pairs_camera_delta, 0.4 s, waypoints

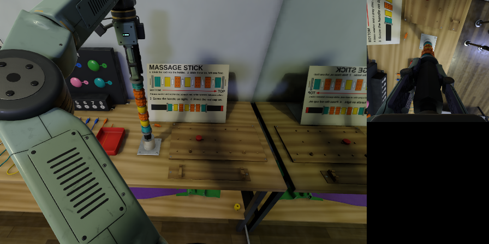R -157 -167 567, 0 75 66, 16 66 -74, 27. Base. Head 11 42. Camera 624, 0 -75 -67

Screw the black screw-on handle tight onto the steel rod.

rotation rx=+0.0 ry=+35.9 rz=+32.0 grip=-27 | base forward=+0 left=+0 turn_left=+0.0 | head pan=-0.1 tilt=+0.0
